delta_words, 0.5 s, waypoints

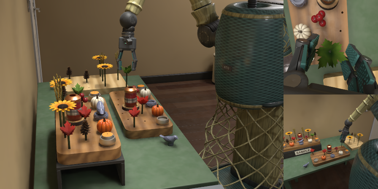R -76 555 1853, -4 97 -25, -99 0 15, 58. Camera 746, 0 35 94, 100 0 0

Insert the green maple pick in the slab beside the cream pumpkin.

R right 12 down 15 near 4 ccw 2 close 10
